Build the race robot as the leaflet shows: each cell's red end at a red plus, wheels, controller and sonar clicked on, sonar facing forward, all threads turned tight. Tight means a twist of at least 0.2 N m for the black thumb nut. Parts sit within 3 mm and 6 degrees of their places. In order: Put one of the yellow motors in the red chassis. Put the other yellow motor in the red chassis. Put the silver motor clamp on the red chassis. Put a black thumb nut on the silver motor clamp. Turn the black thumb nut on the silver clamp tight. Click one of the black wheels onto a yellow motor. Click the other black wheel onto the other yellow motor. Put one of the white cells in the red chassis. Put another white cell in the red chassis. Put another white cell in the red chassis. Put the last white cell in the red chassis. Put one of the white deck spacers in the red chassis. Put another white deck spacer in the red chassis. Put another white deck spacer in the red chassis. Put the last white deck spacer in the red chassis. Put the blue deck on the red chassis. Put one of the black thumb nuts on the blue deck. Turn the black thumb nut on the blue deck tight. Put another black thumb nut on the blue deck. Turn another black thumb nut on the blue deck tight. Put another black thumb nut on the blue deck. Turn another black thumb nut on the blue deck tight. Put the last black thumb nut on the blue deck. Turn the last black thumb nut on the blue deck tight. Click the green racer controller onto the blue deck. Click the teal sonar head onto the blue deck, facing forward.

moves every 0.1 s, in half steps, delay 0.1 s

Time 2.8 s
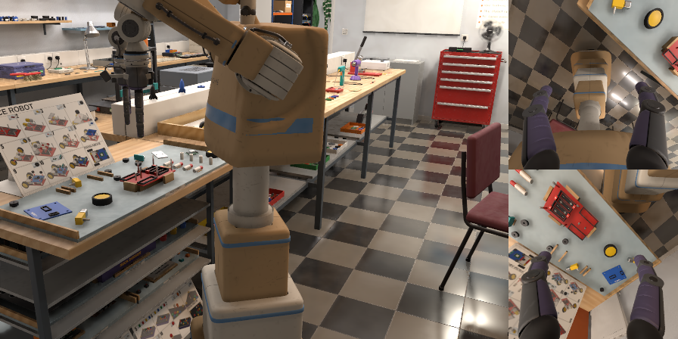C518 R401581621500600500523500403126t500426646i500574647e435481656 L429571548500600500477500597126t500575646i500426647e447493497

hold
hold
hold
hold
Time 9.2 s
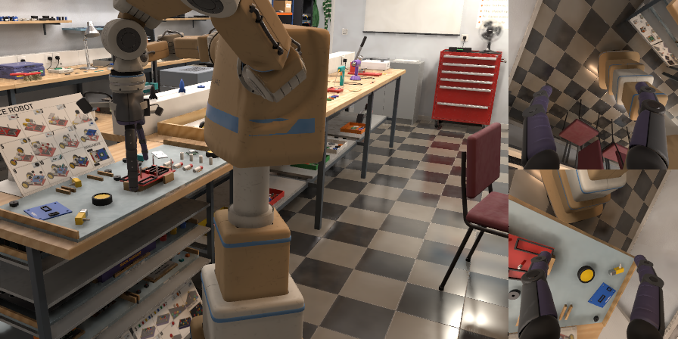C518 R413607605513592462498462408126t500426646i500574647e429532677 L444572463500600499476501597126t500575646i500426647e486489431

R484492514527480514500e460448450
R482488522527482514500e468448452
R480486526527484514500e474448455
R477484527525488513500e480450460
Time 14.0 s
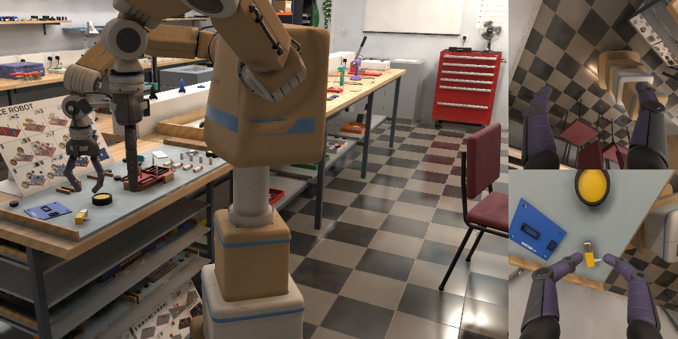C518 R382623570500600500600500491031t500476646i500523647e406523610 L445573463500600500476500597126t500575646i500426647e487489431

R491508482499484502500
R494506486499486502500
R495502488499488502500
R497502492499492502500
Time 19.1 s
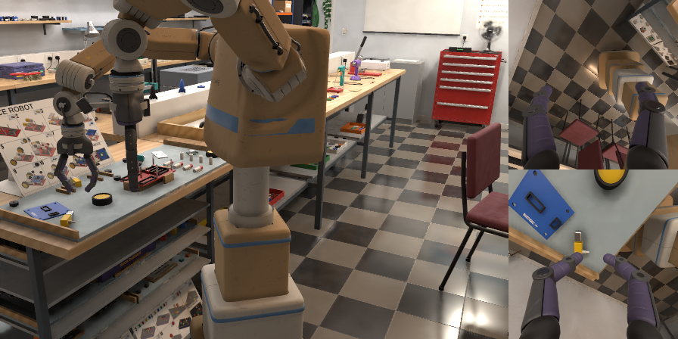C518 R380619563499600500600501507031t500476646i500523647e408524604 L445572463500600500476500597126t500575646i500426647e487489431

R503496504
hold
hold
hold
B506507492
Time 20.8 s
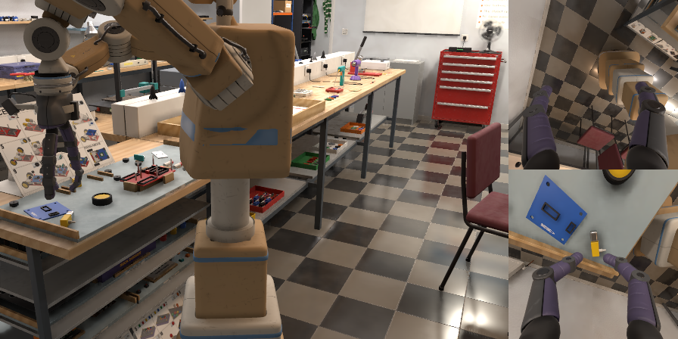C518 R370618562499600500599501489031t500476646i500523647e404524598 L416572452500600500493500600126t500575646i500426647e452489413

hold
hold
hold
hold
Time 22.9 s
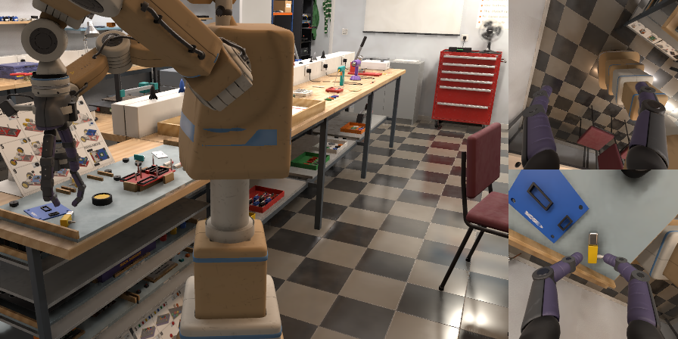C518 R371630560500600500600500505031t500476646i500523647e404532594 L416573452500600500493500600126t500575646i500426647e452489413

R501536503
R503528504
R504516502
hold
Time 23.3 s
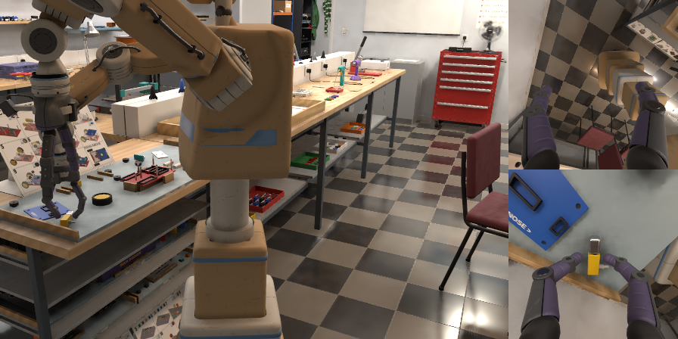C518 R371639560501600500600499505031t500476646i500523647e405538591 L416573452500600500493500600126t500575646i500426647e452489413

hold
hold
Rt500506500i500495500
hold
Rt500506500i500495500
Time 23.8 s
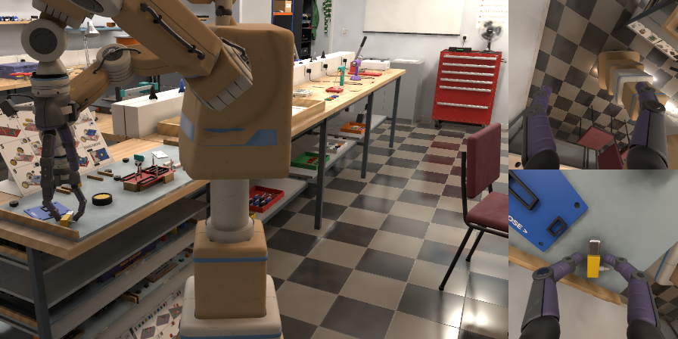C518 R371640560500600500600500505030t500477646i500523647e405539591 L416573452500600500493500600126t500575646i500426647e452489413

Rt500506500i500495500
Rt500506500i500495500
Rt500506500i500495500
Rt500505498i500493497
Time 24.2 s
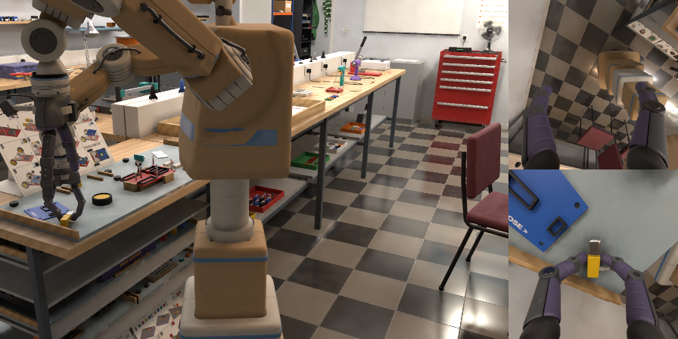C518 R371640560500600500600500505017t500484647i500517647e405539591 L416573452500600500493500600126t500575646i500426647e452489413

Rt500513494i500480491
Rt500521489i500468483
Rt500523487i500466481
R504484502t500523488i500466481
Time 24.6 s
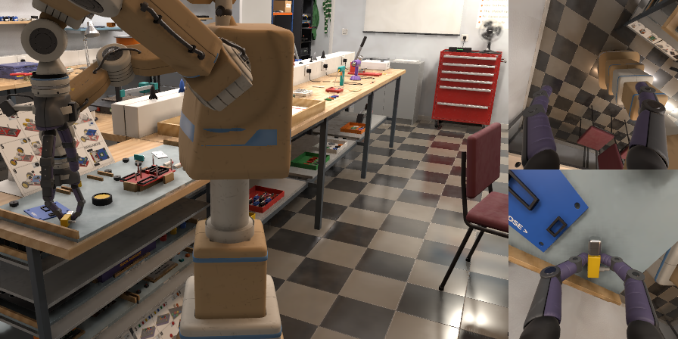C518 R371640560500600500600500505013t500486646i500516646e405539591 L416573452500600500493500600126t500575646i500426647e452489413

R504462502
R511450514500504500500
R523450534500508500500
R537464560500512500500
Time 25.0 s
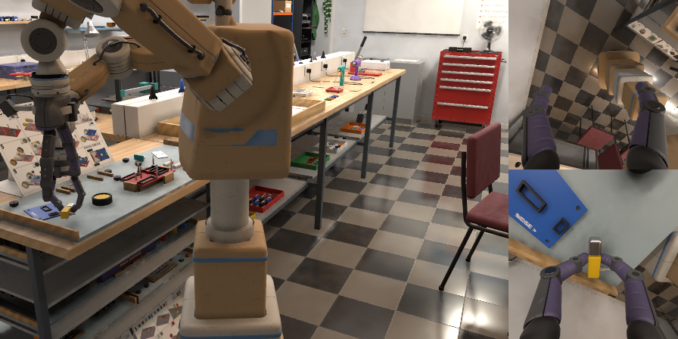C518 R372633561500600500600500503012t500487645i500516646e404534594 L416573452500600500493500600126t500575646i500426647e452489413

R549478584500516500500
R558488597499520497500
R561492599499520497500
R561492599501520498500
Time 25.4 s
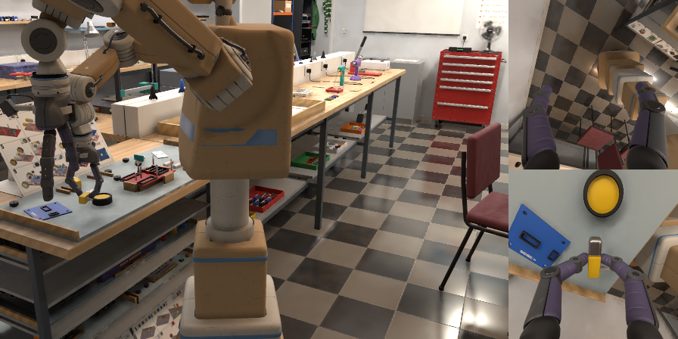C518 R381629578500600499600500491012t500487645i500516646e404529614 L416572452500600500493500600126t500575646i500426647e452489413

R561492599501520498500
R561492599501520498500
R559494598501520498500
R558492597501520498500
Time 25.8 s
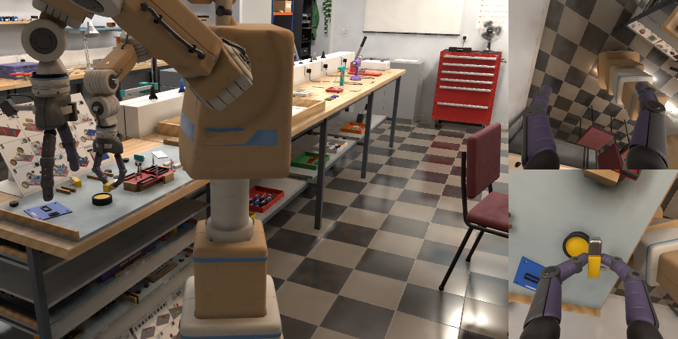C518 R393628598499600500597501477012t500487645i500516646e411528636 L416572452500600500493500600126t500575646i500426647e452489413

R559492598501520498500
R560492594500520500500
R559492591500520500500
R549494579501518498500
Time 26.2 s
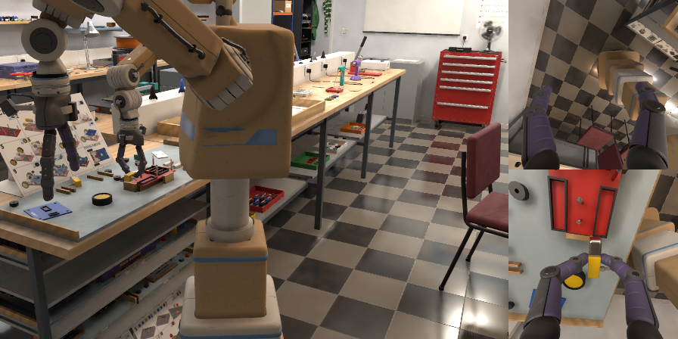C518 R405627618499600499593501463012t500487645i500516646e425527656 L416572452500600500493500600126t500575646i500426647e452489413

R539494560501512498500
R525496540501508498500
hold
hold
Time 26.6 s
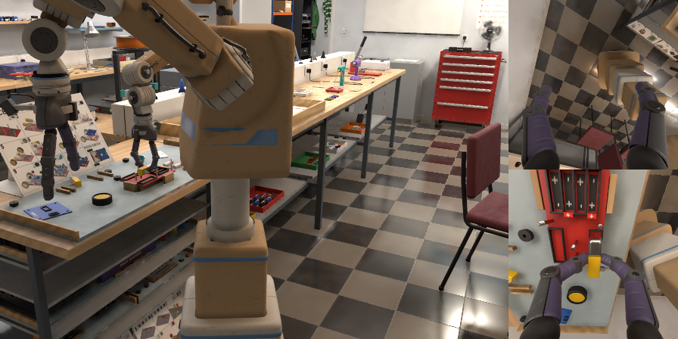C518 R412626629500600499590500455012t500487645i500516646e438528666 L416572452500600500493500600126t500575646i500426647e452489413

hold
hold
hold
R502496496
hold
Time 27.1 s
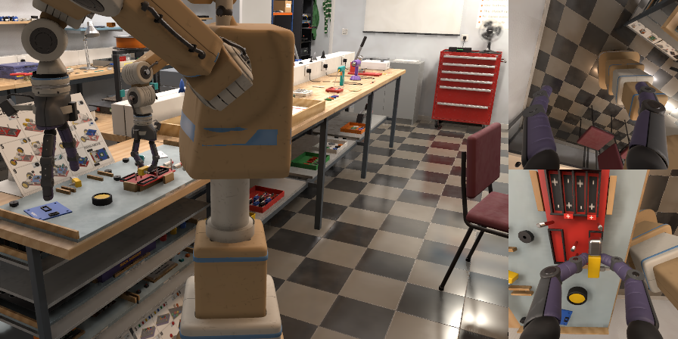C518 R412626629500600500590500456012t500487645i500516646e438528666 L416572452500600500493500600126t500575646i500426647e452489413

hold
hold
hold
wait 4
R505510498512500511500
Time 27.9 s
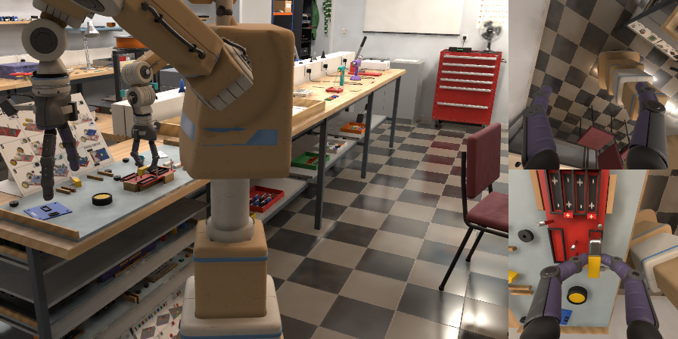C518 R411626629500600500590500456012t500487645i500516646e437528666 L416572452500600500493500600126t500575646i500426647e452489413

R509522496521502520500
R508522493518502518500
R505514494511500510500
R504508497504500505500
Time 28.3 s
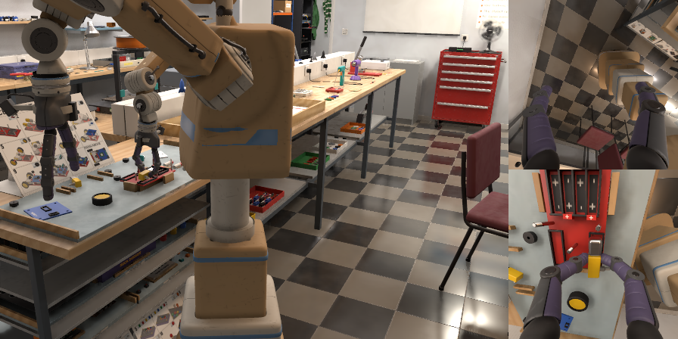C518 R412630628490599510588513455012t500487645i500516646e433530663 L416572452500600500493500600126t500575646i500426647e452489414

R505504498
R505502496
hold
R500498496497500496500
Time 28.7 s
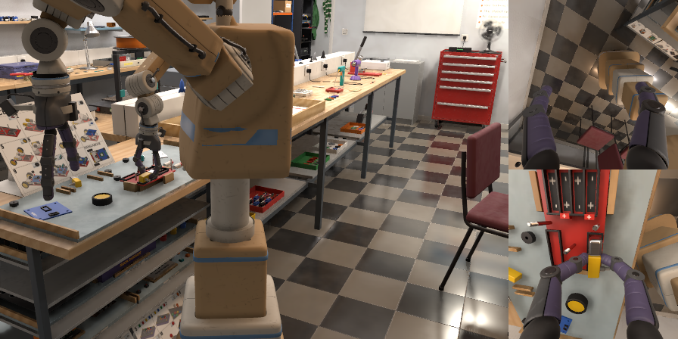C518 R412632628489599512588515456012t500487645i500516646e432531662 L416572452500600500493500600126t500575646i500426647e452489413

R502498496494500495500
R500500500488500489500
R498502504485498485500
R496502503485498485500
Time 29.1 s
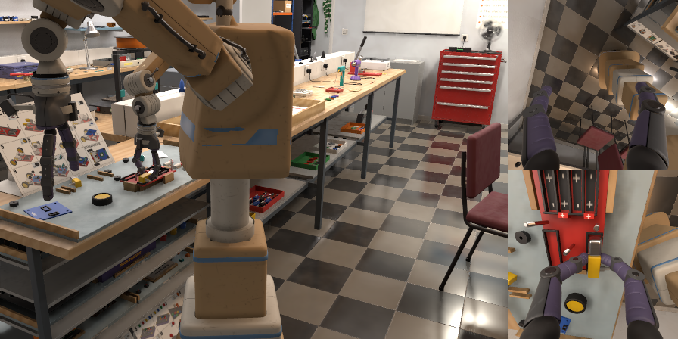C518 R412632628495600506589507455012t500487645i500516646e433531663 L416572452500600500493500600126t500575646i500426647e452489413

R498502504488500489500
R499502502492500494500
R502502501
R502500501
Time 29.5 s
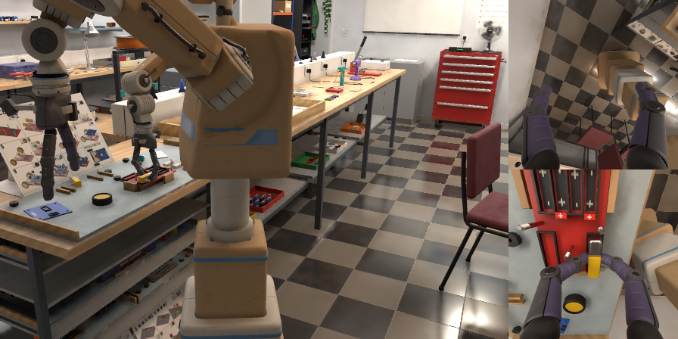C518 R412633628502600498590498455012t500487645i500516646e436531665 L416572452500600500493500600126t500575646i500426647e452489413

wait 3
Rt500516493i500473487
Rt500506498i500490497
Rt500499500i500501500
Rt500497500i500503500
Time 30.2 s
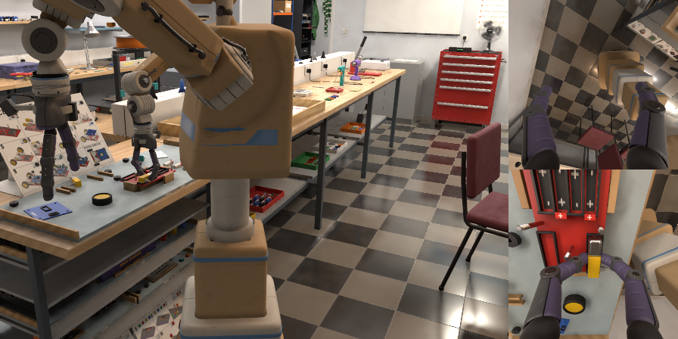C518 R412633628502600499590498456013t500486646i500516646e436531665 L416572452500600500493500600126t500575646i500426647e452489413

R503500499t500497499i500504500
hold
hold
Rt500498500
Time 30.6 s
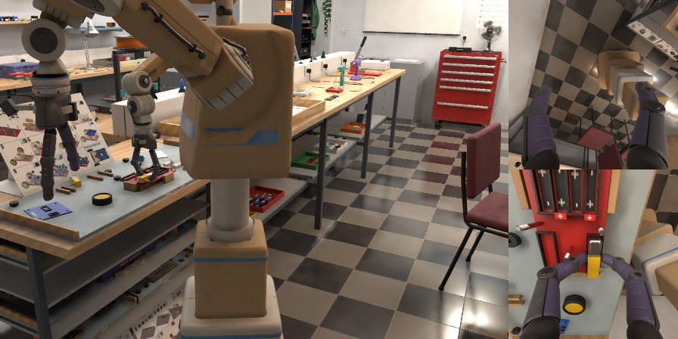C518 R412634628502600499590498456021t500483645i500520647e436531665 L416572452500600500493500600126t500575646i500426647e452489414

R501494498t500498501
R503484499t500498501
R502468501
R502452501t500499500
R499442502
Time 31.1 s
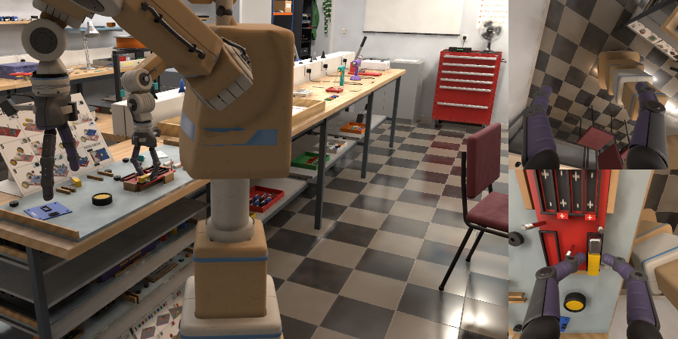C518 R412631628502600499590498456024t500480646i500520647e437530665 L416572452500600500493500600126t500575646i500426647e452489413

R485446517
R470458532
R466472534
R475482527
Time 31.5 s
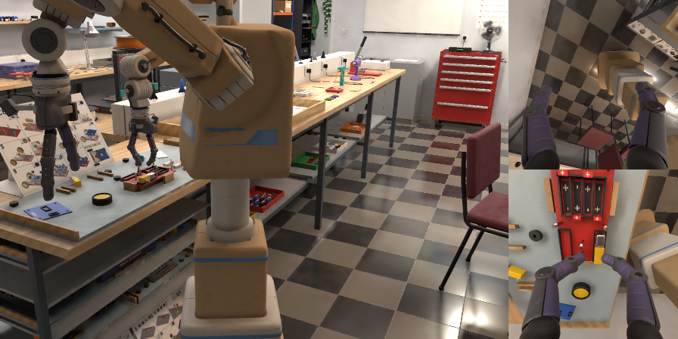C518 R408621632501600498590498456024t500480646i500520647e440526667 L416572452500600500493500600126t500575646i500426647e452489413

R488490514
R498494504
hold
hold
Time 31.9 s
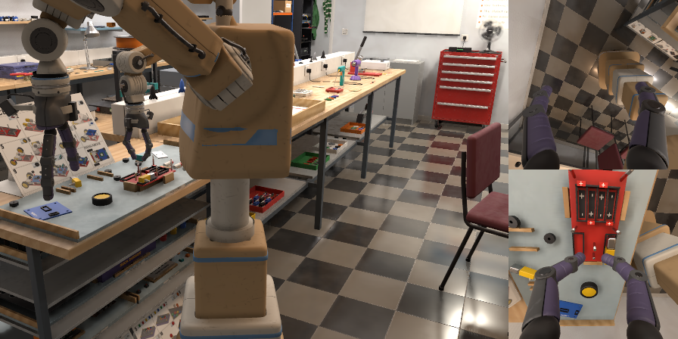C518 R405619636502600498590498455024t500480646i500520647e440525667 L416572452500600500493500600126t500575646i500426647e452489413

B500500501
B498498509
B494494525
B489489543
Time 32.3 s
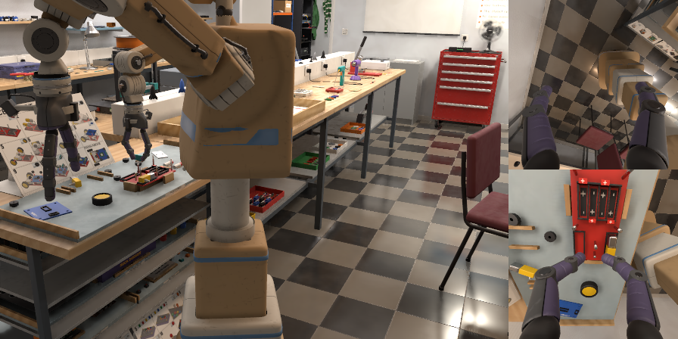C518 R403619635502600499590498457024t500480646i500520647e439525667 L417573451500600500492500600126t500575646i500426647e453489413

B485485556
B483482567
B482481571
B483482567
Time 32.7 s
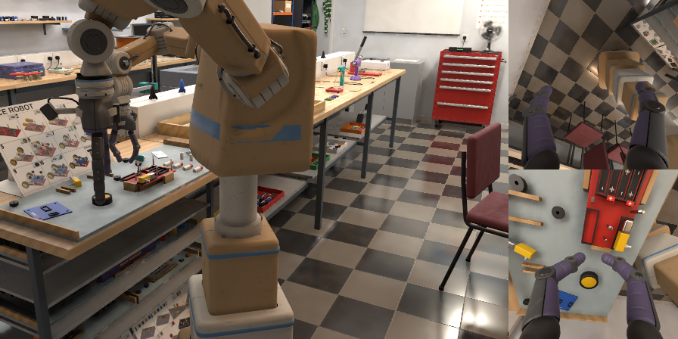C518 R394618627502600499596498472024t500480646i500520647e425525665 L438572448500600500476500597126t500575646i500426647e476489416

B485484560
B489488546
B493493529
hold
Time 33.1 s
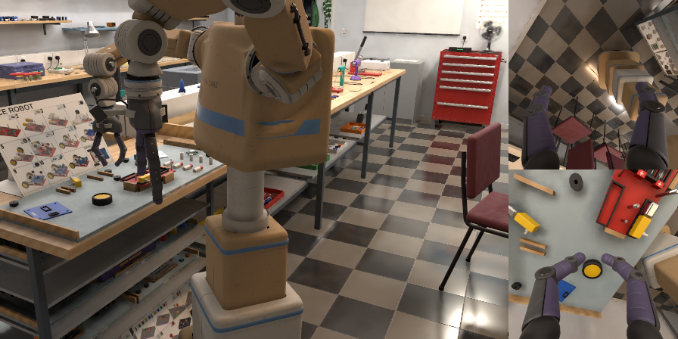C518 R386619618502600499599498487024t500480646i500520647e409525659 L456572448500600500461500592126t500575646i500426647e501489423

hold
hold
hold
hold
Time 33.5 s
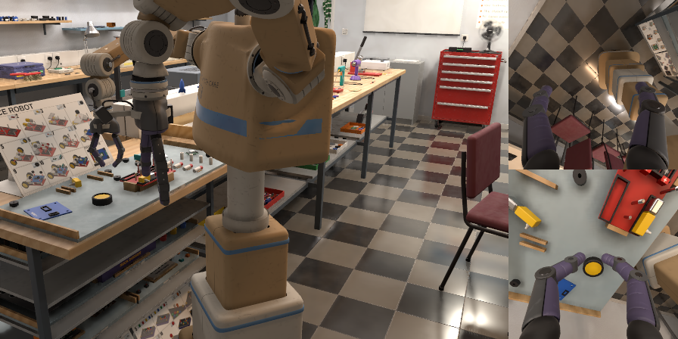C518 R385619617502600499599498489024t500480646i500520647e407525659 L457573448500600500460500592126t500575646i500426647e504489424

R486500511500488500500t500496500i500503500
R462506521499476502500
R438510533499462502500t500497500
R423514539501452503500
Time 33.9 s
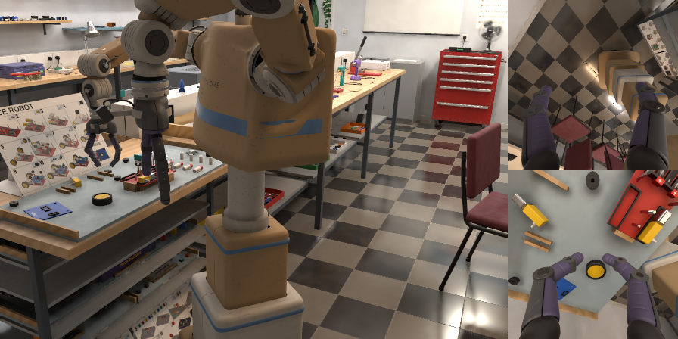C518 R380620620502600499600498500030t500476646i500523647e407526658 L458572448500600500460500592126t500575646i500426647e504489424

R416514544501446503500
R411514546500444504500
R414514545500446504500
R418512541500448504500
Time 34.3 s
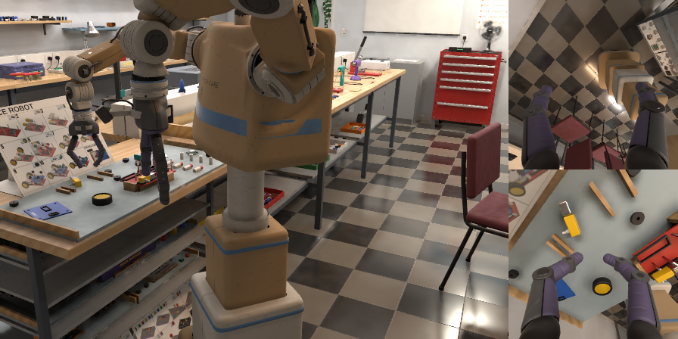C518 R362623629502600499593499536031t500476646i500523647e403526653 L457572448500600500460500592126t500575646i500426647e504489424

R435510534503458504500e469524450
R454506524503470504500e478524459
R480502512501484503500
hold
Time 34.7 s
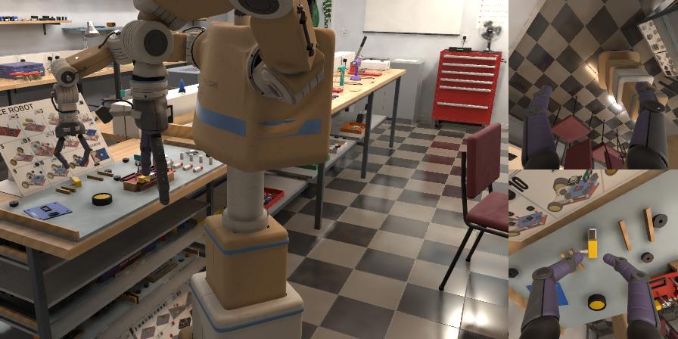C518 R350626635501600500581499559031t500476646i500523647e398530644 L457572448500600500460500592126t500575646i500426647e504489424

hold
hold
hold
hold
hold
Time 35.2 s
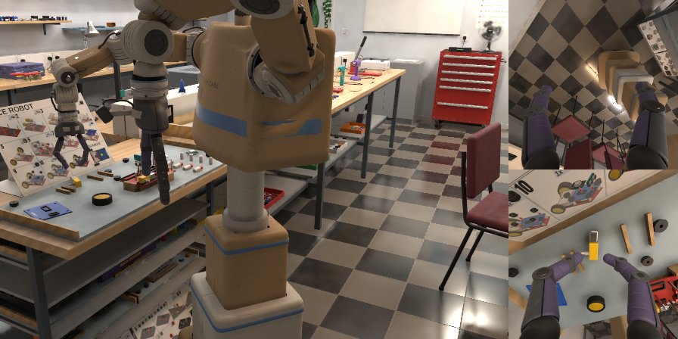C518 R349626635500600500580500560031t500476646i500523647e398530644 L457572448500600500460500592126t500575646i500426647e504489424

R504496497
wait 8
R502520501500496500500
R504544502500494500500
R504550502500494500500
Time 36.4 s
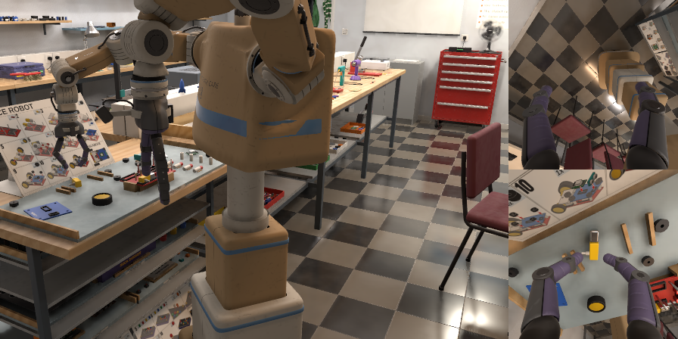C518 R349627635500600500579500561031t500476646i500523647e397531643 L458572448500600500460500592126t500575646i500426647e504489424

R504544502499496502500
R502536501
R502528501
R503514499
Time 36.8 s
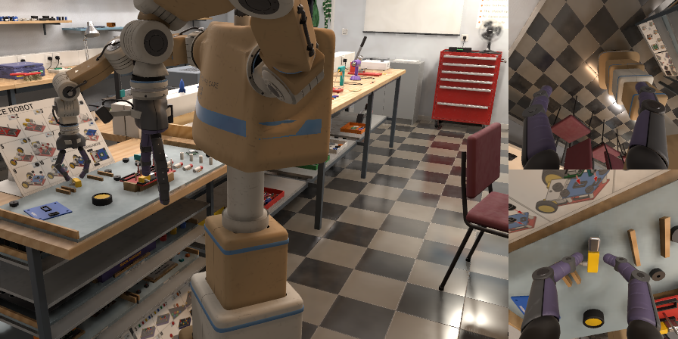C518 R349637635500600500577500563031t500476646i500523647e396538640 L457572448500600500460500592126t500575646i500426647e504489424

hold
hold
R503496499
Rt500505500i500495500
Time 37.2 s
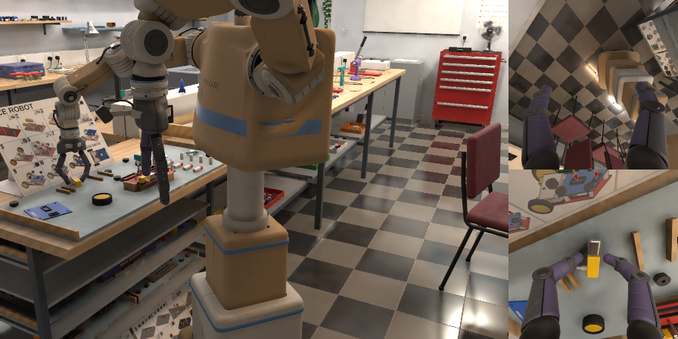C518 R349640635500600500577500563031t500476646i500523647e396539639 L457572448500600500460500592126t500575646i500426647e504489424

hold
Rt500505500i500495500
Rt500505500i500495500
Rt500505500i500495500
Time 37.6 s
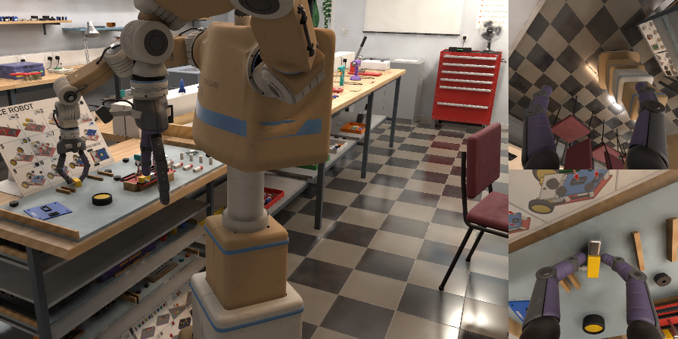C518 R349640635500600500577500563021t500481646i500519647e396539639 L457572448500600500460500592126t500575646i500426647e504489424

Rt500505500i500495500
Rt500501499i500498499
Rt500509496i500486494
Rt500518492i500474487
